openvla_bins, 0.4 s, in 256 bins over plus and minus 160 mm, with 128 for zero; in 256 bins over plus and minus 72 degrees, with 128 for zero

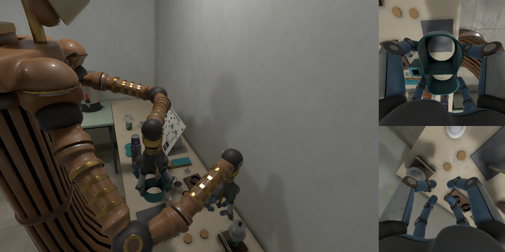R 134 370 807, -10 86 50, -40 -49 77, 44, tips 0 -32 179, 31 0 178, 0 31 178, -31 0 178. L -168 255 794, -11 86 50, -40 42 -81, 117, tips 0 68 178, 75 -1 179, 2 -68 179, -75 1 179. Base. Camera 948, 10 -86 -50

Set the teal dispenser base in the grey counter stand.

128 128 128 128 128 128 58 128 128 128 128 128 128 128 128 128 128 128 128 136 149 126 128 128 128 133 128 128 128 128 128 128 128 128 128 128 128 128 128 128 128
